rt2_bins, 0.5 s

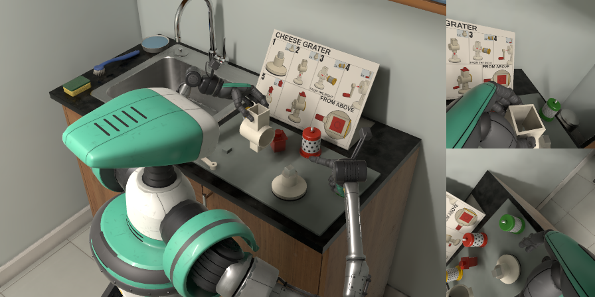R 474 -65 229, -1 92 -40, 68 -29 -67, 92, tips 15 -7 124, 24 101 125, 6 101 125, -10 40 66, -22 39 59. L 463 235 236, 11 -81 -58, -99 -13 0, 42, tips 16 -18 124, 20 -75 125, 4 -75 126, -13 -75 122, -28 -70 109. Base. Camera -317 -853 1201, 40 66 -63, 84 -54 -4

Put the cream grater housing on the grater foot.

0 128 128 128 128 128 128 10 128 128 128 128 128 128 128 128 128 128 128 128 128 128 128 146 43 135 128 128 110 183 128 128 128 128 128 128 128 128 128 128 128 128 128 128 128 128 128 128
